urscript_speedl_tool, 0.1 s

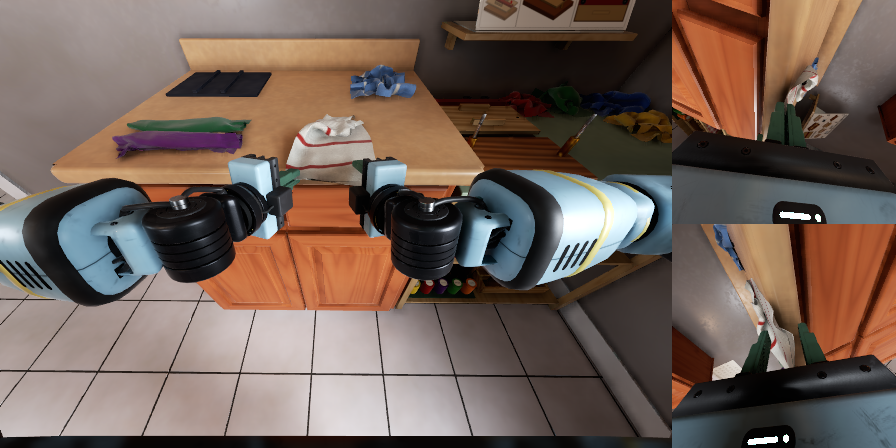R 43 259 344, -26 30 92, 1 95 -31, 39. L -79 248 332, 34 29 89, 3 -95 30, 2. Base. Head 0 49. Camera 1158, 0 75 66, 100 0 0

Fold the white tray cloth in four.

speedl(in_tool([0.000, -0.012, 0.001, 0.00, 0.00, 0.00]), a=5) # right
rq_move(211) # right
speedl(in_tool([0.000, 0.000, 0.000, 0.00, 0.00, 0.00]), a=5) # left
rq_move(254) # left
set_base([0.000, 0.000, 0.00])
set_head([0.00, 0.00])
